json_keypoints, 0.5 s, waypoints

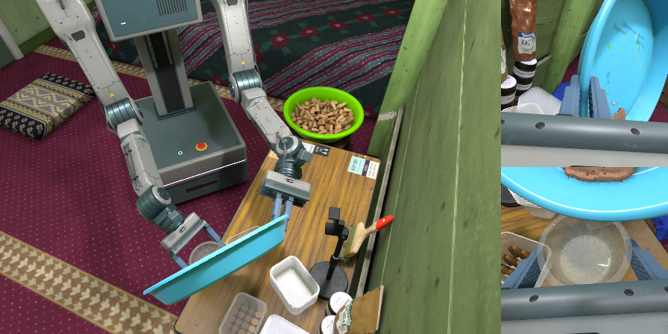R 755 -71 111, 72 41 -56, 50 -87 0, 97. L 824 100 282, 83 -54 -10, -49 -81 34, 10. Camera 1168 -71 927, -62 20 -76, 36 93 -5
{"right": {"points": [668.5, -120.8, 177.7, 725.5, -20.3, 110.7, 784.1, -121.9, 110.8]}, "left": {"points": [723.7, 165.2, 294.2, 816.3, 87.7, 287.0, 831.0, 112.1, 276.8]}}

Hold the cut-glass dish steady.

{"right": {"points": [668.3, -121.0, 178.5, 726.7, -22.7, 111.6, 782.7, -119.8, 111.8]}, "left": {"points": [724.4, 163.3, 291.0, 819.4, 89.8, 283.0, 829.2, 105.9, 276.2]}}
